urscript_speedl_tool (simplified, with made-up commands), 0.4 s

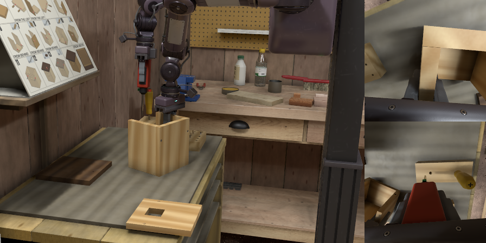R -138 329 1851, -3 100 -9, 16 9 98, 42. L -33 472 1652, -1 100 2, -61 0 -79, 16. Base. Camera 595, 1 26 97, 100 -2 0

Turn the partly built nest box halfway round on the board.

right: speedl(in_tool([0.008, 0.002, 0.041, -0.17, -0.04, 0.13]), a=5)
right: rq_move(181)
left: speedl(in_tool([0.081, 0.006, -0.002, 0.01, 0.02, 1.20]), a=5)
left: rq_move(255)
set_base([0.000, 0.000, 0.000])
